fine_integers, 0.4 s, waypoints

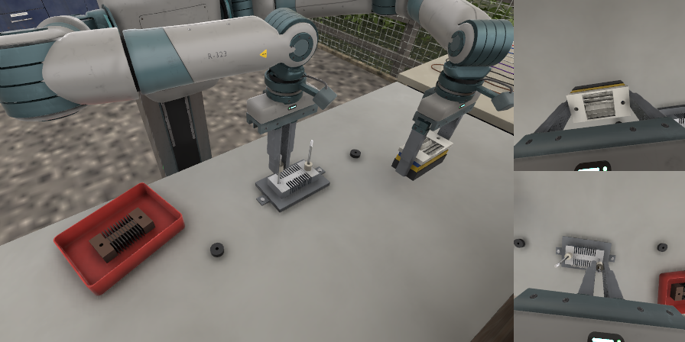R 577 10 93, -1 -1 -100, -1 -100 1, 16. L 726 301 67, 0 0 -100, -2 -100 0, 110. Base. Camera 927 -278 512, -60 39 -70, 56 83 -1
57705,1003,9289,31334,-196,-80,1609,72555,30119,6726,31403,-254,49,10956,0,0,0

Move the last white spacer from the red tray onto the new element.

57723,1078,5065,31348,-193,-90,899,72564,30091,6779,31406,-254,65,9953,2,4,-1
